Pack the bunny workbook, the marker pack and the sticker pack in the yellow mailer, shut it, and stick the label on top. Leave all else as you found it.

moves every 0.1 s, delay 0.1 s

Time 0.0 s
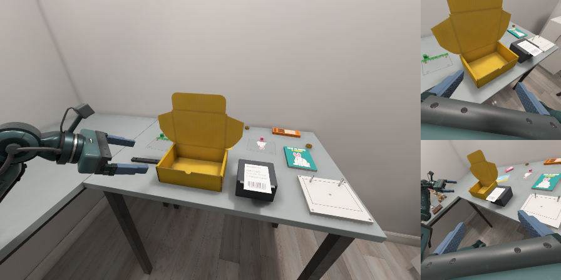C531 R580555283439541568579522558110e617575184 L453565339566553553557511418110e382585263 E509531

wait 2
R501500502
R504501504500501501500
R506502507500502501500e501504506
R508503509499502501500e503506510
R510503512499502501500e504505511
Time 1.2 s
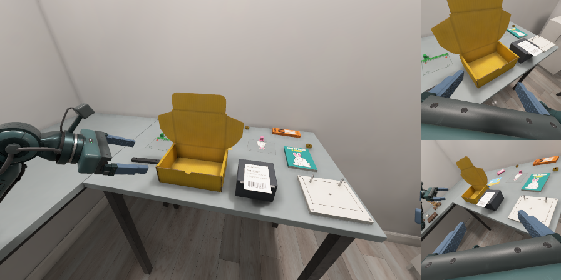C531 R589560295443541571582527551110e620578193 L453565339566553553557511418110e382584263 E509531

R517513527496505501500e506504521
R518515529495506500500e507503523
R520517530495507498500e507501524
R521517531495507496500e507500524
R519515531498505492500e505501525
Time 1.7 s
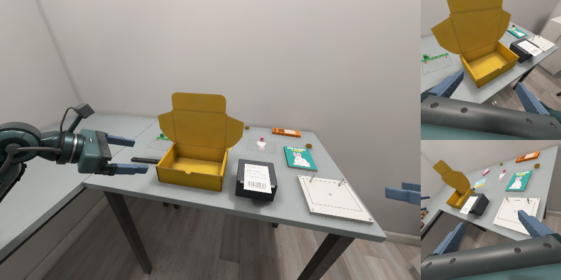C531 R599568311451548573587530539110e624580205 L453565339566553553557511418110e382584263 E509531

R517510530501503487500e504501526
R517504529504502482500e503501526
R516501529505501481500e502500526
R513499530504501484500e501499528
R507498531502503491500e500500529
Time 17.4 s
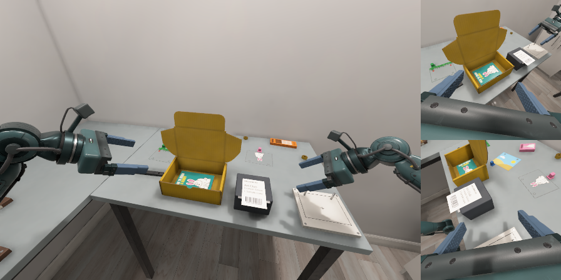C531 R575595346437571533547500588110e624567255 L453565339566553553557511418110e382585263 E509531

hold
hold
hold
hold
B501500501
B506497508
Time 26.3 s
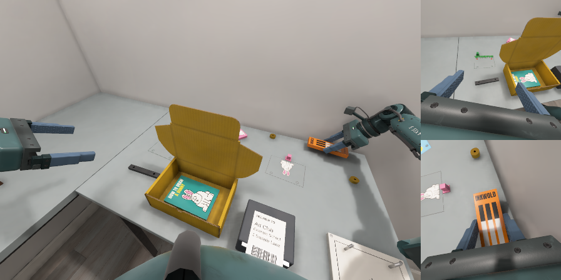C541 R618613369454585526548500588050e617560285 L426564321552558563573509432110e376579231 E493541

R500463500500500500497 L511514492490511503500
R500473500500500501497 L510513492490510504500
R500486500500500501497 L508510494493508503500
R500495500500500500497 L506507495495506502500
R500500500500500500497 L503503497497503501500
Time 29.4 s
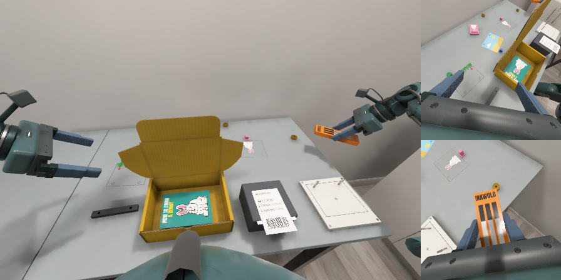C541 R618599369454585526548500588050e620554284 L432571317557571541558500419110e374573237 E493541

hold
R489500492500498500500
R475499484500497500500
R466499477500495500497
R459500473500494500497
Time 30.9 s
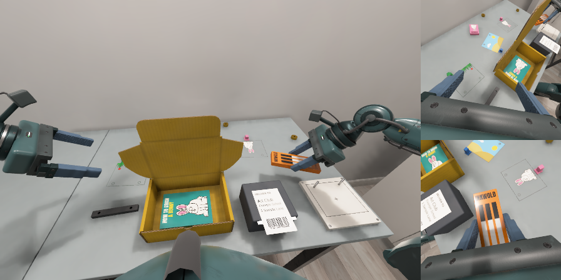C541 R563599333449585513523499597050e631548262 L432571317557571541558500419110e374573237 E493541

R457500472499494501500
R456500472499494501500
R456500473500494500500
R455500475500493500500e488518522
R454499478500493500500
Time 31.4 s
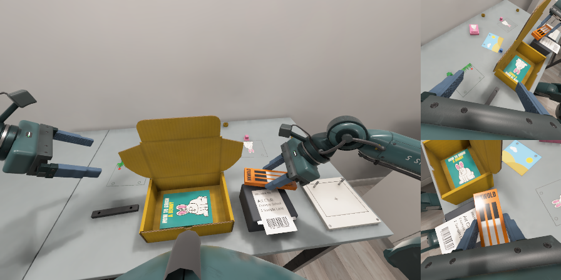C541 R539599318447585506512500599050e628554268 L432571317557571541558500419110e374573237 E493541

R452499481500494500500
R451499484500494500500
R450499486500494500500
R449498489500494501500
R450497492499494501500
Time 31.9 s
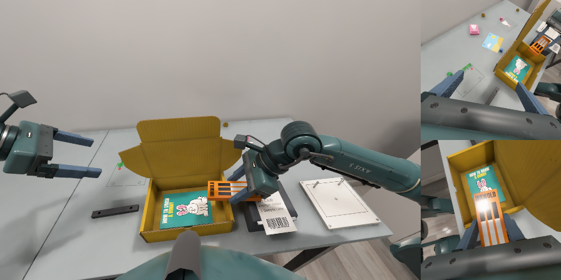C541 R511598308447585500499500600050e613568286 L432571317557571541558500419110e374573237 E493541

R451498493499494500500
R453498494500494500500
R462498495501495500500
R474498497500497500500
R487499498
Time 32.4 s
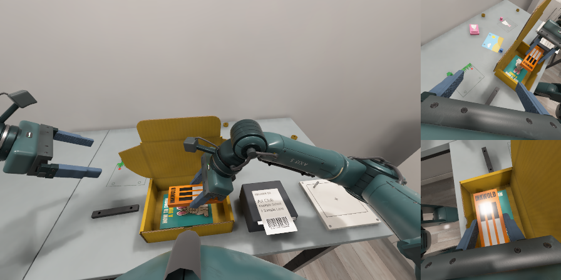C541 R488597305448585494489500599050e589575302 L432571317557571541558500419110e374573237 E493541

R496500499500499501500
hold
hold
R495509505
R490519509
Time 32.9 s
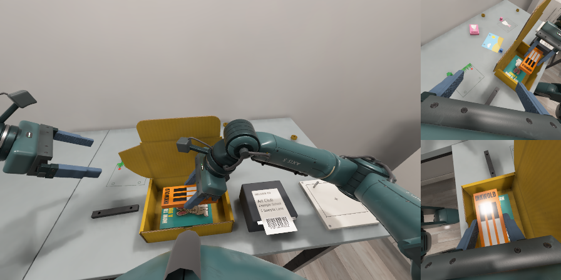C541 R485597305447585494488500599050e585575304 L432571317557571541558500419110e374573237 E493541

R491526508500501500500
R496529504
R499529501
R501526500
R501520500
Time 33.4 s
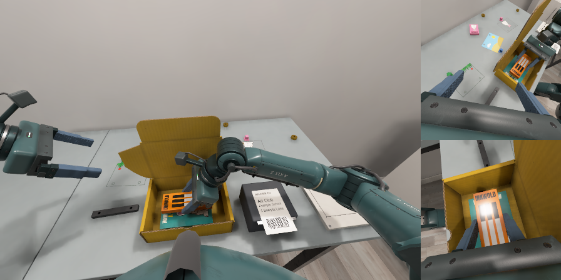C541 R482612307447585494488500599050e584581301 L432571317557571541558500419110e374573237 E493541

R500514500500500500515
R500507500
R500502500
hold
hold
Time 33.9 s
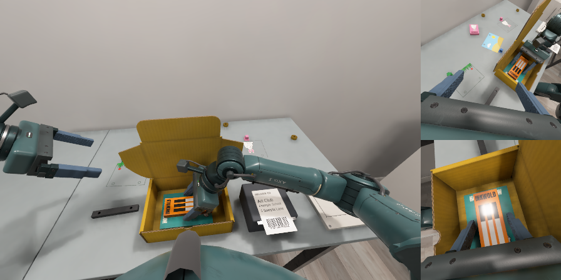C541 R482617307447585494488500599065e585584299 L432571317557571541558500419110e374573237 E493541

hold
R500485500
R501468500
R504456500
R512456500500501500500
R529471500500504501500
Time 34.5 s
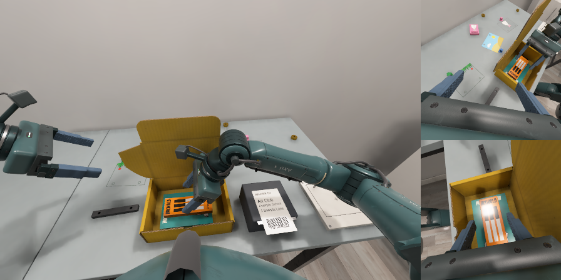C541 R484603307447585494489500599065e584579302 L432571317557571541558500419110e374573237 E493541

R545489500500506502500
R554500501501507502500
R555504501501507502500
R553505503500507502500
R552504508500508503500
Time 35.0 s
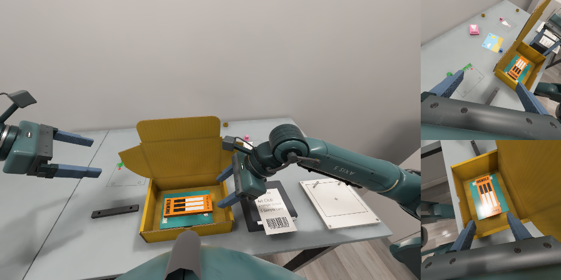C541 R510598308444583502501499600065e608572290 L432571317557571541558500419110e374573237 E493541

R547503520501509503500
R540503532501509503500
R527502545501509503500e508489492
R513501552501509502500e494502511
R502500555500509502500
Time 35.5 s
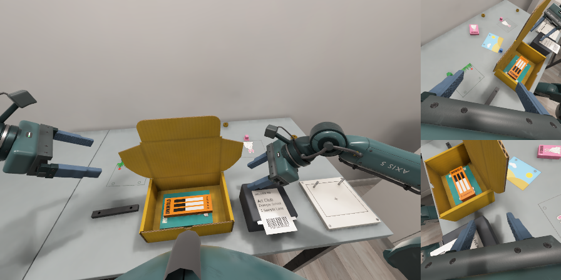C541 R530600325440579513518498598065e624560273 L432571317557571541558500419110e374573237 E493541

R496500555500508502500
R493499556501507502500
R491499555501507502500
R485499554501508502500
R480500552501509502538
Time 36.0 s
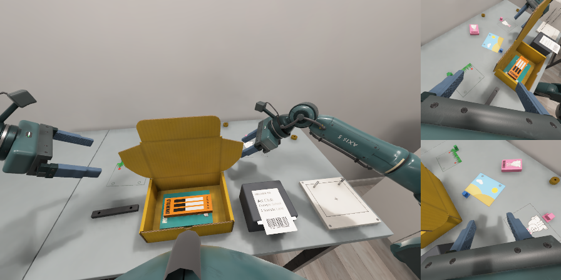C541 R527600355439576521532499595065e613567287 L432571317557571541558500419110e374573237 E493541

R473499549501509503500
R466499545501508503500
R460499539501508502500
R456499534501508502500
R454499531501508502500
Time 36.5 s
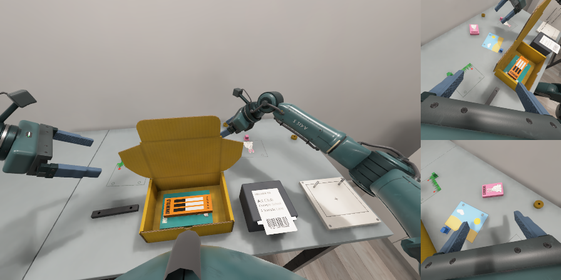C541 R510599379440573531546500589099e592570303 L432571317557571541558500419110e374573237 E493541

R453502529501507502500
R455510527501507502500
R462519522501506502500
R476525513501504501500
R491525505
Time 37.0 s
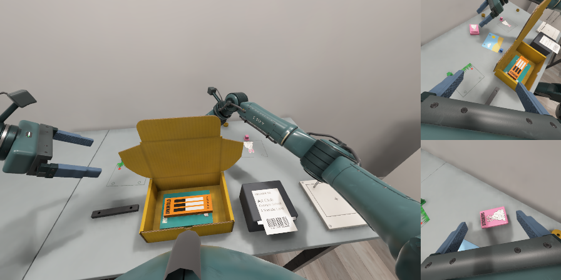C541 R488605393441571539556501583103e567570312 L432571317557571541558500419110e374573237 E493541

R498515501
R499505500
hold
hold
R493507505500500500497
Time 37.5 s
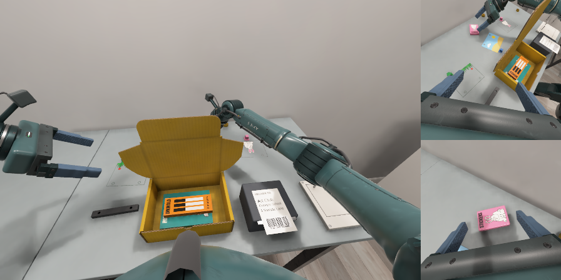C541 R487610394442571540556500583103e563572311 L432571317557571541558500419110e374573237 E493541

R487514509500499500500
R487517509500499500497
R491517506
R496517503500500500497
R499516501
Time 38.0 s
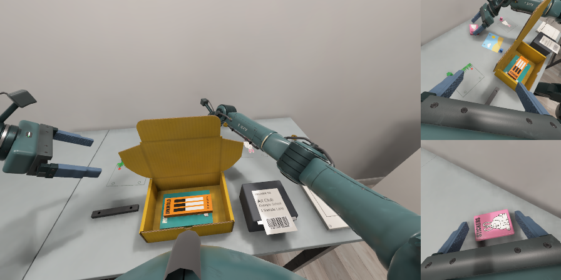C541 R481618397441571539555500583095e553571312 L432571317557571541558500419110e374573237 E493541

R500510501500500500497
hold
R499504499
R499504499499500500497
hold
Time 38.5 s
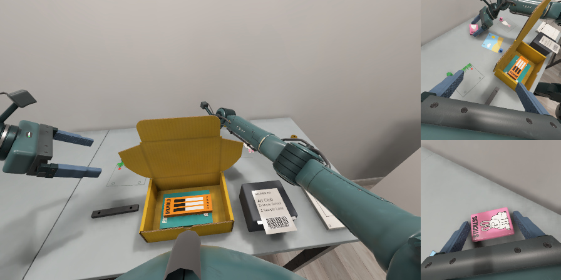C541 R482621398441570540556500583090e551572312 L432571317557571541558500419110e374573237 E493541

R499504499499500500497
hold
R499504499499500500497
hold
R499504498499499500497
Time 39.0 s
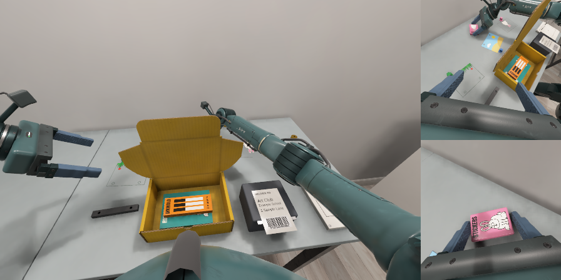C541 R482621398441570540556500583085e551572312 L432571317557571541558500419110e374573237 E493541

hold
R499504498499500500497
hold
R499504499499500500497
hold
R499504499499500500497
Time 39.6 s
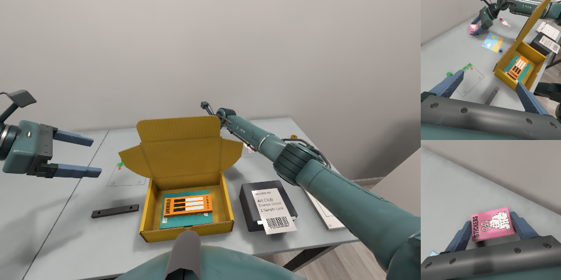C541 R482621398441570540556500583079e551572312 L432571317557571541558500419110e373573237 E493541

R499504498499500500497
hold
R499504499499499500497
hold
hold
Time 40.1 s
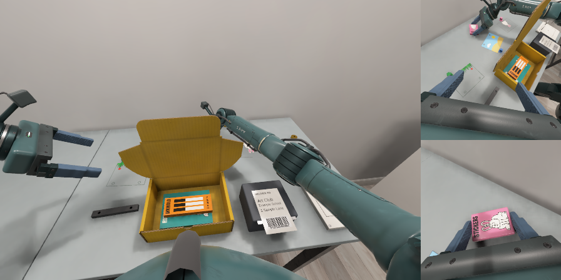C541 R482621398441570540555500583079e551572312 L432571317557571541558500419110e373573237 E493541

hold
R499489498
R500473498
R505456496500499500500
R512452491500498500500
R524461483500497500500
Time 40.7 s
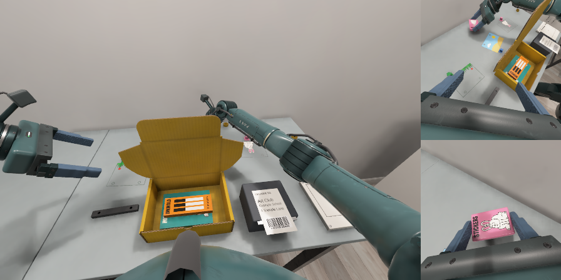C541 R482610397441570539555500583079e557569313 L432571317557571541558500419110e374573237 E493541

R534473475500495500500
R541483470499494500500
R543488469499493500500
R544491468500493500500
R544491468500493500500
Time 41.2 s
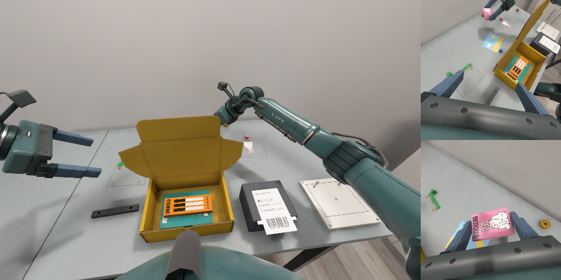C541 R500596384438571534548500588079e582569308 L432571317557571541558500419110e374573237 E493541

R544491468500493500500
R543491467500493500500
R541492465500493500500
R539492462500493500500
R534493457499492500500
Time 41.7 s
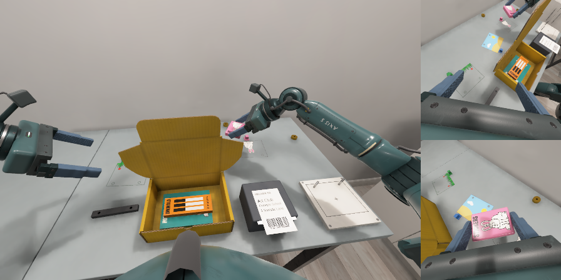C541 R524591366434571526537499593079e606567294 L432571317557571541558500419110e374573237 E493541

R529495453499492500500
R523497450500493500500
R517498448500493500500
R510499446500492500500
R504501445500492500500
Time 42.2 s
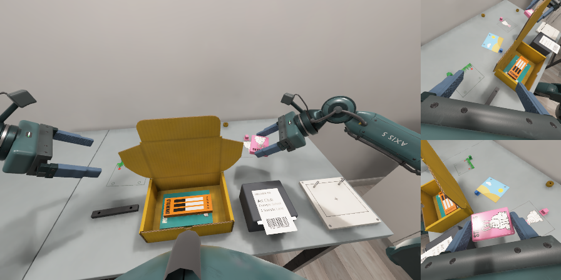C541 R538588340431571518524500597079e624559274 L432571317557571541558500419110e374573237 E493541

R495503445499492500500
R485504448499492500500
R471506458499491500500
R459508470500491500500
R452509482500492500500
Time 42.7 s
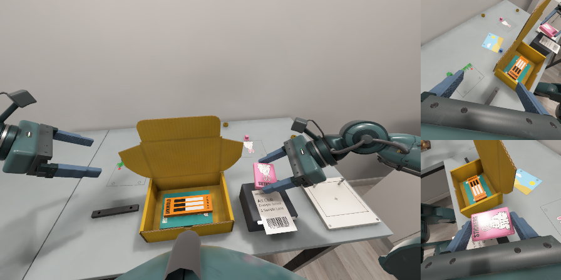C541 R533590313430571507510500600079e630550263 L432571317557571541558500419110e374573237 E493541

R449509490500493500500
R446508493499493501500
R446508495499494501500
R448509496500494500500
R451508496500494500500
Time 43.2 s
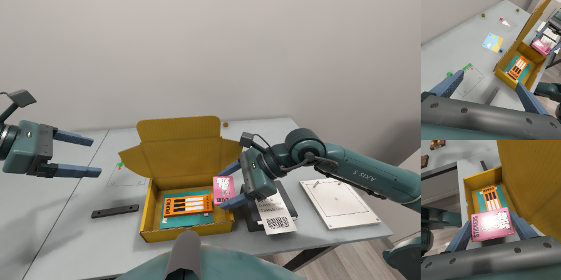C541 R505594306429571497496500600079e612573283 L432571317557571541558500419110e374573237 E493541

R460506497500496500500
R472504498500497500500
R486502498
R496501499
hold
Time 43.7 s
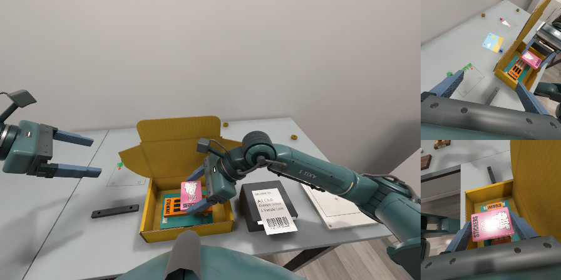C541 R486598305430571491488500599079e595581294 L432571317557571541558500419110e374573237 E493541

hold
R495506505
R489514510
R490520508
R495523504
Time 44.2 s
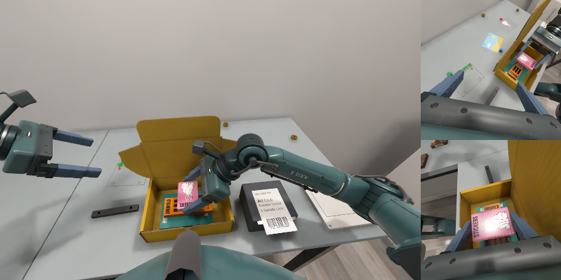C541 R483602307430571491488500599079e592583295 L432571317557571541558500419110e374573237 E493541

R499522502
R500520501
R500516500
R500511500501499500515
R500506500
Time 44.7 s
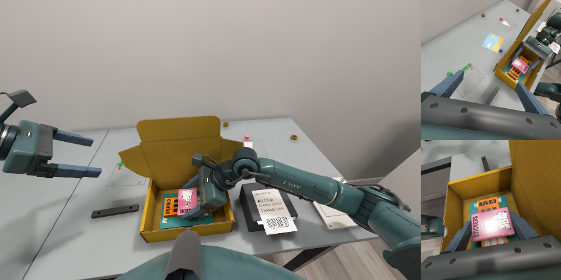C541 R482612308430571491488500599079e592587292 L432571317557571541558500419110e374573237 E493541

R500502500500500500500
hold
hold
hold
R500485500
R502470500
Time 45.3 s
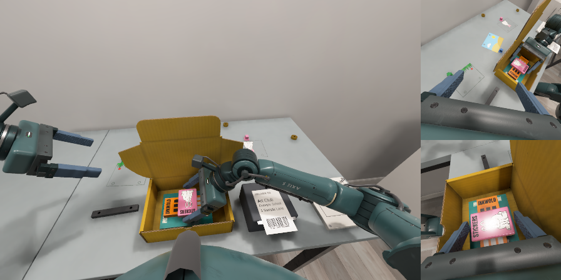C541 R482613308430571491488500599094e592587291 L432571317557571541558500419110e374573237 E493541

R511463501500502500500
R523464501500505500500
R538477502500508500500
R549492504500510500500
R553499505500510500500
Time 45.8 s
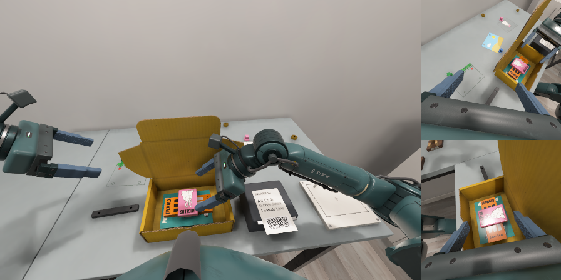C541 R495597309429571498497500600094e600580291 L432571317557571541558500419110e374573237 E493541

R553500506500510500500
R552499510500511500500
R553497515500512500500
R550495520500511500500
R548494524500511500500
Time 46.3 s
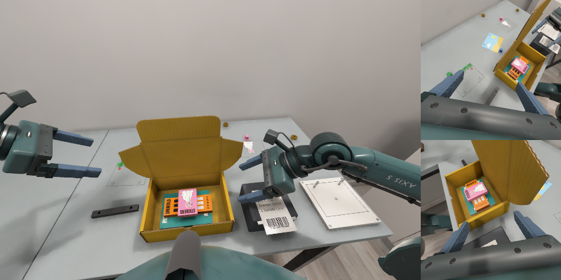C541 R524596315430571513518500598094e625563270 L432571317557571541558500419110e374573237 E493541

R545492528500511500500
R540491529500510500500
R531492526500508500500
R521494520500506500500
R511497511
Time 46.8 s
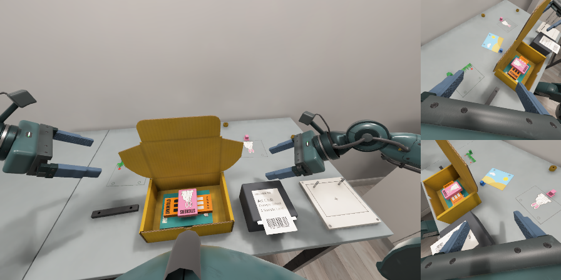C541 R545591329434570525535500594094e632547259 L432571317557571541558500419110e374573237 E493541

hold
hold
hold
B497498502
R500500500 B487493507
B474486514
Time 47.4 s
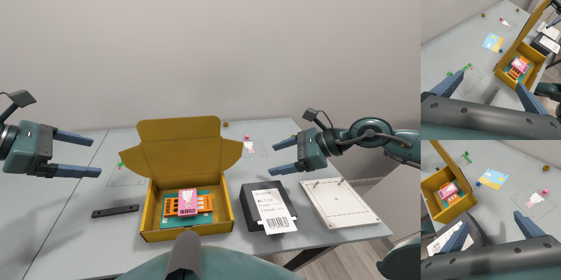C541 R547591330434571526537500593094e632547259 L432571317557571541558500419110e374573236 E493541

B462479521
B454474525
B451473526
B453473526
B460477522
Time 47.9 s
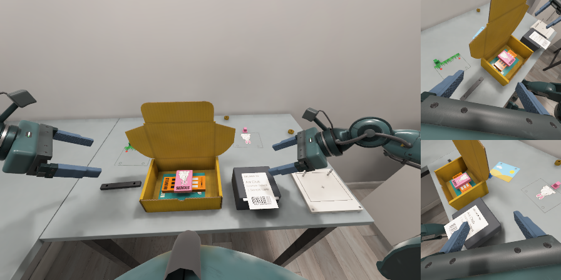C541 R547591330434571526537500593094e632547259 L432571317557571541558500419110e374573237 E493541

B469483517
B481490510
hold
hold
hold
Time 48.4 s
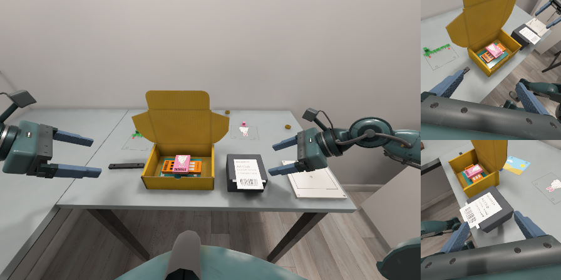C541 R547591331434570526537500593094e632547260 L432571317557571542558500419110e373573237 E493541

hold
hold
hold
R491493510500498499460 L500499515500504501500
R481486519499497498460 L501498530499508501500
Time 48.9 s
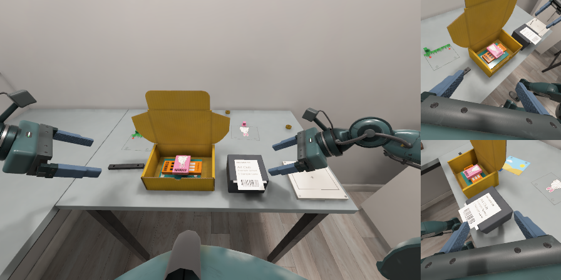C541 R547591330434571526537500593094e632547259 L432571317557571541558500419110e374573237 E493541

R474482528499496498460 L501497542499511502500
R470478532499494498500 L501497548499514502460
R468476533499494498500 L502497551499515502460
R467476534500494497500 L502498552499515503460
R468476533500494497460 L502499551499514503460
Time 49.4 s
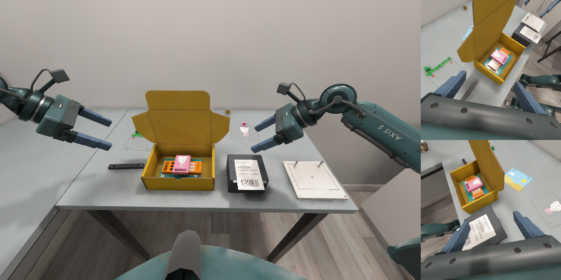C541 R533581345435573519528500596087e617564283 L432569339563573526539500408096e382571264 E493541

R470477531499495498460 L502499548499513502460
R476482525500496498465 L502500539500511502460
R483488518500497498500 L501501528500508502465
R491493509 L501501515
hold
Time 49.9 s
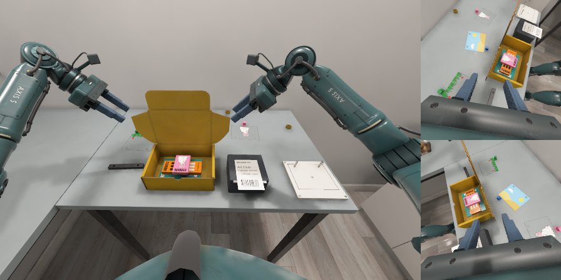C541 R518570360437577512519500598042e598560303 L434569362564576510516499401051e398558288 E493541

hold
R500500500
L499500500
R500500500
R500500500
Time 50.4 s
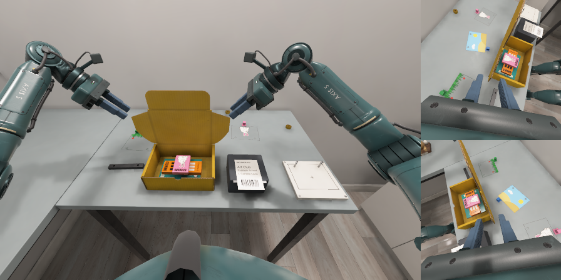C541 R517569361437577512519500598034e597560304 L434569363563577510516500401034e399557289 E493541

L499500500
R500500501
hold
hold
hold
R491509500 L513507500
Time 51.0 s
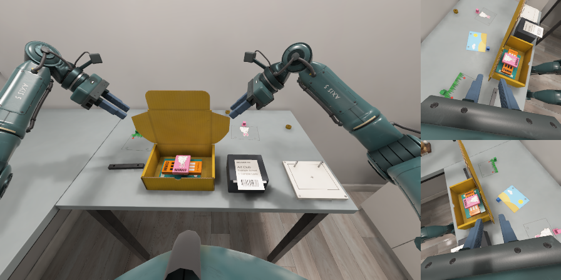C541 R517569361437577512519500598034e597560304 L433569363563577510516500401034e399557289 E493541

R482517499500500500475 L526514499500500500475
R480522499500501500500 L527520499500499500500e508520499
R481521499500503501500 L520521499500498500500
R485517498500506500500 L515517497500495500500
R490510497500508500500 L509511496500491500500
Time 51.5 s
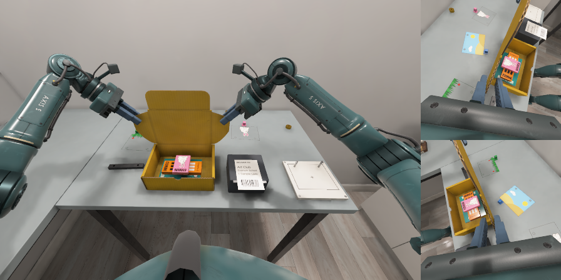C541 R509578361437577513521500598012e593564305 L444577363563577511517500402015e401564288 E493541

R494505496500512500497 L505505496500487500500
R497503496500517500500 L503502497500484500500
R499502497500519500505 L501500497500482500500
R498503497499519500500 L502500497500481500497
R497501497499520501500 L502500498501480500500
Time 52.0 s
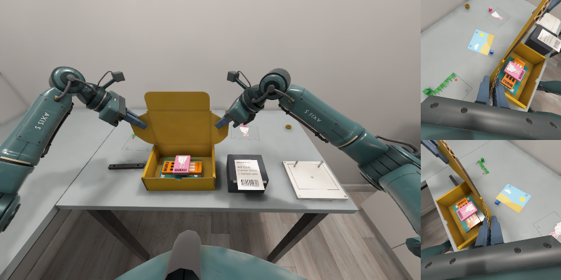C541 R506581359443577529545499589007e595566303 L447580360558577526542500409009e397571281 E493541

R497501497499520501500 L502500498501480500500
R498500497500518500500 L502500498500481500505
R499500499500511500500 L501500499499489499500
R499500500
L500500500
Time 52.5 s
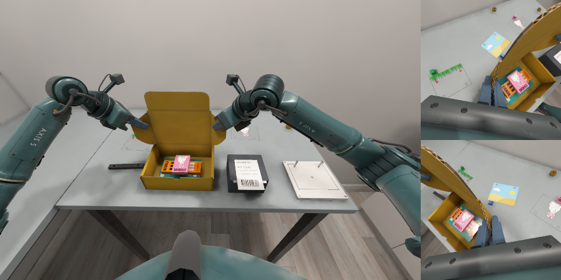C541 R505581358454576545570500571007e594567304 L448580359547577544568501427003e394575276 E493541

R500500500500501500500 L500500500500499500500
R498500499500510500500 L502500499500490500500
R497500497500521500500 L505500497500478500500
R496500497500524500500 L506500496500475499500
R496500498500522500500 L505500497500479499500
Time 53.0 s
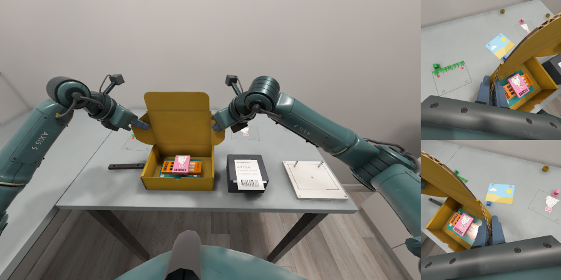C541 R505581357462577552581500559007e591568305 L448580359539577551579500439008e394576275 E493541

R496500498500519500500 L505500499500482500500
R496500499500516500540 L504500499500484500540
R498500500500506500540 L502500499501494500540
R501500500501494500540 L500500500502506500540
R502500501503486501540 L498500501502514499540
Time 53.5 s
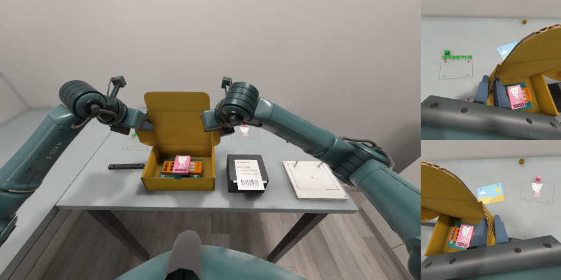C541 R503581356479576561594500533020e583568308 L450580358524576560593500464017e395577276 E493541

R503500501503483502540 L497500502502518498540
R503500502504481502540 L497500502503519498540
R503500502505481503540 L497500502505518497540
R503499502506482504540 L497500502506517495540
R503498503506483505535 L498499503506517494539
